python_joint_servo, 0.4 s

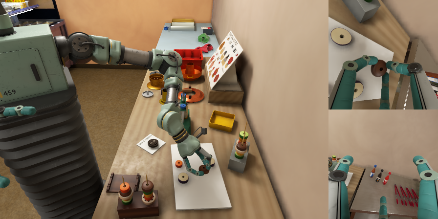R joints 46 20 -23 136 70 -83 140, 500 -5 506, 63 77 -7, 76 -63 -14, 142, tips 0 -82 147, 71 41 147, -71 41 147. L joints 33 74 -65 108 35 -67 -70, 478 520 101, 58 35 -73, 63 37 68, 28, tips 0 16 142, 25 -8 145, -23 -7 144. Torso joints 479. Base. Camera 886 129 764, -73 38 -57, 48 88 -2
right.servo_j([0.811, 0.345, -0.401, 2.369, 1.224, -1.452, 2.446])
right.gripper.move(0.142)
right.move_thumb(0.000, -0.082, 0.147)
right.move_index(0.071, 0.041, 0.147)
right.move_middle(-0.071, 0.041, 0.147)
left.servo_j([0.571, 1.285, -1.141, 1.881, 0.611, -1.170, -1.228])
left.gripper.move(0.028)
left.move_thumb(0.000, 0.016, 0.142)
left.move_index(0.025, -0.008, 0.145)
left.move_middle(-0.023, -0.007, 0.144)
torso.move(0.479)
base.move(0.000, 0.000, 0.000)

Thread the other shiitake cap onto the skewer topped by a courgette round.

right.servo_j([0.811, 0.346, -0.400, 2.368, 1.225, -1.450, 2.445])
left.servo_j([0.605, 1.543, -1.121, 1.869, 0.807, -0.937, -1.453])
left.gripper.move(0.014)
left.move_thumb(0.000, 0.015, 0.141)
left.move_index(0.009, -0.005, 0.138)
left.move_middle(-0.007, -0.004, 0.138)
